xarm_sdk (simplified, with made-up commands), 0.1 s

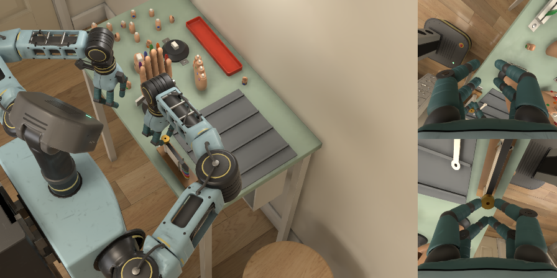R 368 172 864, -2 8 -100, -96 -28 0, 17, tips 19 -15 130, 19 17 130, -19 6 130, -19 -3 131. L 319 335 900, 0 0 -100, 84 54 0, 23, tips 19 20 131, 19 -20 131, -19 -20 131, -19 19 131. Base. Camera -35 -615 2227, 31 43 -85, 80 -59 -1
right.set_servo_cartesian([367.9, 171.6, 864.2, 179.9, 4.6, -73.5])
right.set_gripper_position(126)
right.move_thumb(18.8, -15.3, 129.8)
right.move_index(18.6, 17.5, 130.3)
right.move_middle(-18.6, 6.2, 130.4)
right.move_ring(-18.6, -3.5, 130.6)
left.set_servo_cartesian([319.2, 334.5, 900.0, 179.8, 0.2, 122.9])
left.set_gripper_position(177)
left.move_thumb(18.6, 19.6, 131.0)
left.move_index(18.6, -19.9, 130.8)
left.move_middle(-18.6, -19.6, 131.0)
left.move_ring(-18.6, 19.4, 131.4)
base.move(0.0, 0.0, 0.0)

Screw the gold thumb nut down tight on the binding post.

right.set_servo_cartesian([379.7, 171.1, 864.6, 180.1, 4.9, -110.4])
right.set_gripper_position(15)
right.move_thumb(18.8, 5.1, 120.2)
right.move_index(18.6, -13.9, 113.3)
right.move_middle(-18.6, -24.3, 109.6)
right.move_ring(-18.6, 27.4, 108.0)
left.set_servo_cartesian([319.2, 334.6, 900.1, 179.8, 0.2, 122.9])
left.move_thumb(18.6, 19.6, 131.1)
left.move_index(18.6, -19.5, 130.9)
left.move_middle(-18.6, -19.1, 130.8)
left.move_ring(-18.6, 19.3, 131.2)
base.move(-0.2, -0.1, 0.0)
